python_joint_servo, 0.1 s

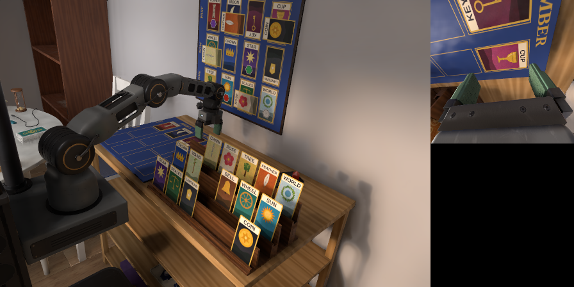R joints -8 61 45 1 78 98, 662 87 86, -9 0 -100, 100 -1 -9, 94. Torso joints 432. Base. Camera -162 -832 635, 62 65 -44, 75 -66 6
arm.servo_j([-0.140, 1.071, 0.788, 0.014, 1.368, 1.712])
arm.gripper.move(0.094)
torso.move(0.432)
base.move(0.000, 0.000, 0.000)

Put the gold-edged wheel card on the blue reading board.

arm.servo_j([-0.122, 1.018, 0.850, 0.013, 1.360, 1.694])
arm.gripper.move(0.060)
base.move(0.000, 0.000, -0.001)
